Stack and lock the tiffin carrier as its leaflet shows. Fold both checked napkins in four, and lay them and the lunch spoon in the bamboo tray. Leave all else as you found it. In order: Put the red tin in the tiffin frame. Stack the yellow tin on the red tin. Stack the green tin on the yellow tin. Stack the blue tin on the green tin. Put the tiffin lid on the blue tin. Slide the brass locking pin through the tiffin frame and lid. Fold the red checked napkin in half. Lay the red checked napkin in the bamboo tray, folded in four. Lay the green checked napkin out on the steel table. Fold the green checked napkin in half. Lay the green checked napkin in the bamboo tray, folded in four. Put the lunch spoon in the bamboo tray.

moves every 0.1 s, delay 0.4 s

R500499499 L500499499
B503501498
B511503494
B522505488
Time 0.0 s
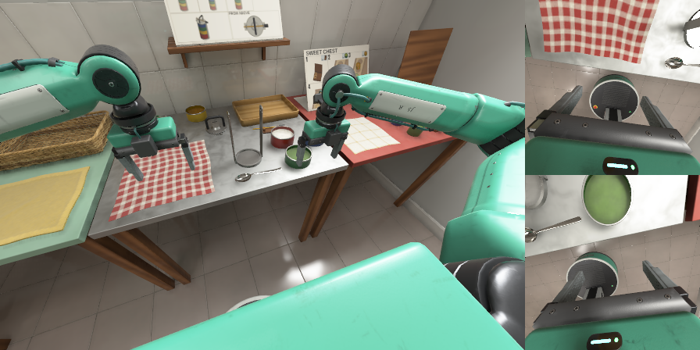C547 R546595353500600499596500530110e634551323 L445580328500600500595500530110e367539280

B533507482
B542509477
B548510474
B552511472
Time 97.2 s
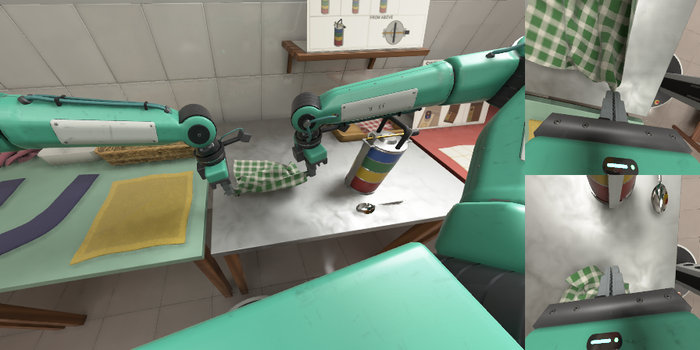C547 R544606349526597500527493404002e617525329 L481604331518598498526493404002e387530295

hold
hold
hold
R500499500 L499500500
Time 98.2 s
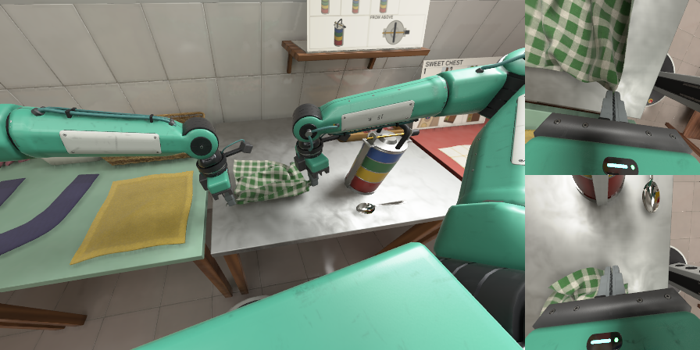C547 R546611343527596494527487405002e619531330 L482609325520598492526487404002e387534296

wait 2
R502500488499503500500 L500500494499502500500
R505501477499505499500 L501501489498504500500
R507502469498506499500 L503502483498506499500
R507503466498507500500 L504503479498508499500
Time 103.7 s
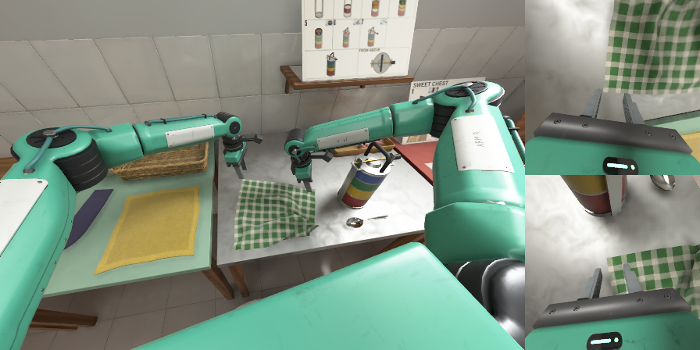C547 R553640363537593492478500402040e611548339 L485633376516599495478499402040e413557312

hold
hold
hold
hold
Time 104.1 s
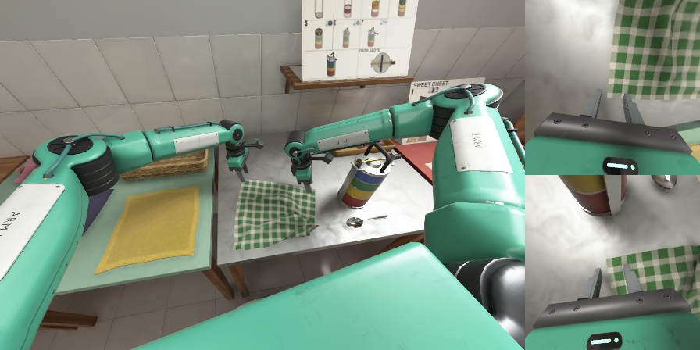C547 R553641363537593492478501402040e612548339 L486639377516599496478500402040e416561313

L499499498
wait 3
R501503499500499500500 L500503498
R502507499 L500508498500499499500
R503508499 L500510498
R503507499 L500509498
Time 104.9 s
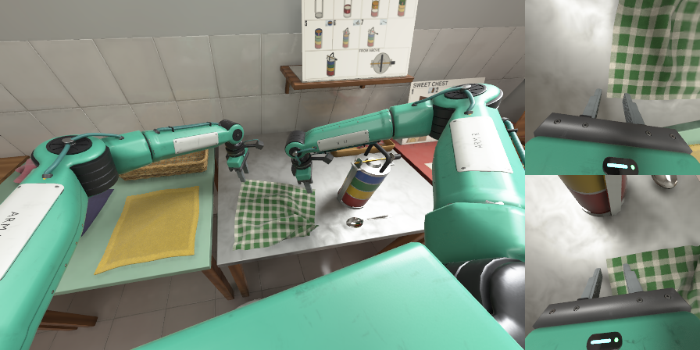C547 R553641363537593492478500402040e612548339 L486639377516599496478500402040e415561313

R502504498 L501505498
hold
R499499499500499500500
L499499499
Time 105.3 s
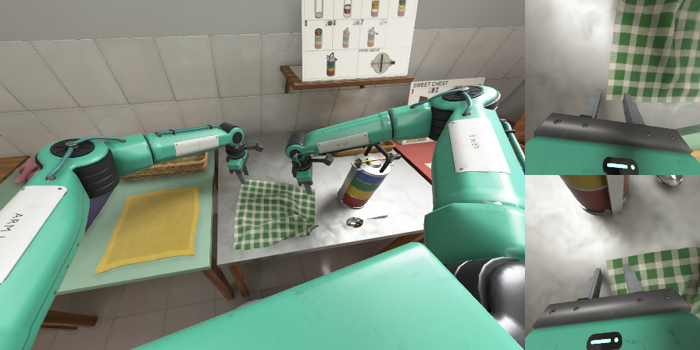C547 R554644363537593492479500402040e612550339 L486642377517598496479500402040e415563313

hold
hold
R500500498500501501500 L499500499
R500501498 L499502499
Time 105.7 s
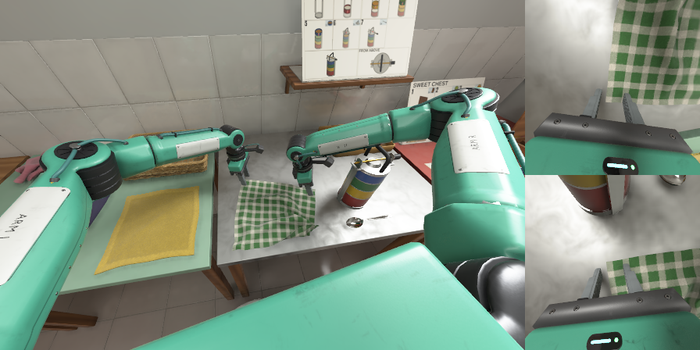C547 R555645363537593492479500402040e612550339 L487643377517598496479500402040e416564313

L500502499
R500501499 L500502499
L500502499
R500502498500500500487 L500503498500500500486
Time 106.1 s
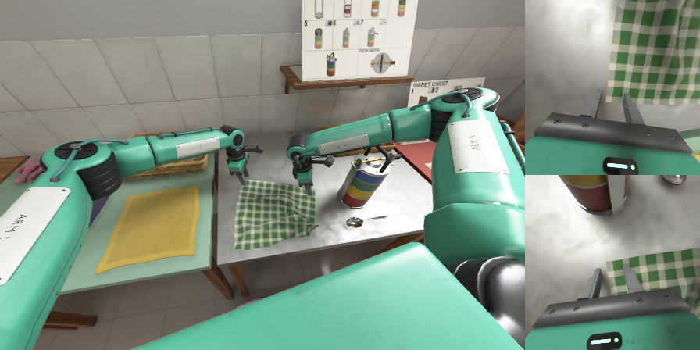C547 R555645363536593492479500402040e612550339 L487643377517598496479500402040e416565313

R500502499 L499503499
R500502500500500499484 L498502499500500500483
L499502500
R500501499500500500493 L500502500501500500493
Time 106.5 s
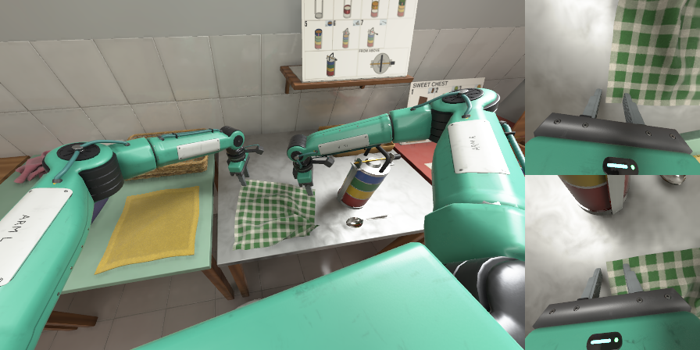C547 R555645363536593492479500402039e612551339 L487644377517598496479500402040e416565313

R500502499501500500493 L500502499501500500493
R500502499501500500495 L499503499500500500495
R500501499 L499502499
R501501499 L500502498
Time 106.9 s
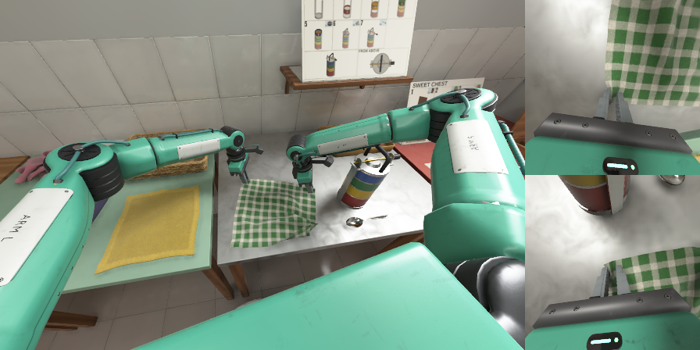C547 R555645363537593491479499402005e612551340 L487644378517598496479500402005e416566314

hold
hold
hold
hold
R501490500500499500500 L499492497500499500500
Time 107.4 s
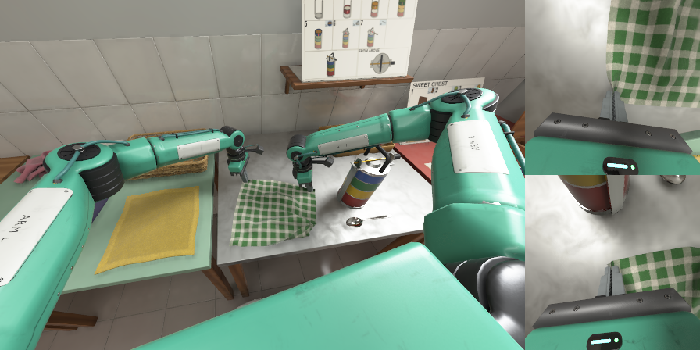C547 R555645363536593492479500402002e612551339 L487644377517598497479500402002e416566313

R501477501501499500500 L499480496501499500500
R500463501502498500500 L499465496502499500500
R500454502502497500500 L499455494502498499500
R500450504503497500500e507479492 L498451494502497499500e491471496
R499448505503497500500e505478492 L498451495502497500500e493469496
R498447507504496500500e505479492 L497450496503496500500e493471494
